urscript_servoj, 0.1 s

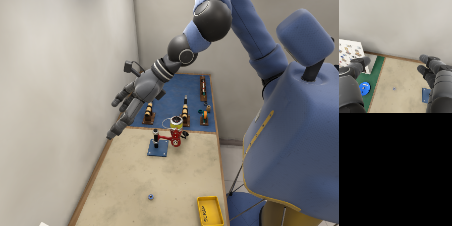R joints 140 2 -91 112 -69 0 -80, 603 310 403, 64 31 -70, 35 -93 -10, 121, tips 0 -75 177, 15 69 178, -15 69 178. Torso joints 512. Camera 327 718 781, 22 -76 -61, -96 -28 0
servoj([2.4433, 0.0283, -1.5941, 1.9466, -1.2084, 0.0029, -1.3967])
rq_move(52)
set_thumb([0.000, -0.075, 0.177])
set_index([0.015, 0.069, 0.178])
set_middle([-0.015, 0.069, 0.178])
set_torso([0.512])

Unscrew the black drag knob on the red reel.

servoj([2.4431, 0.0946, -1.5986, 1.9899, -1.2046, 0.1540, -1.0822])
rq_move(81)
set_thumb([0.000, -0.068, 0.177])
set_index([0.015, 0.057, 0.178])
set_middle([-0.015, 0.057, 0.178])
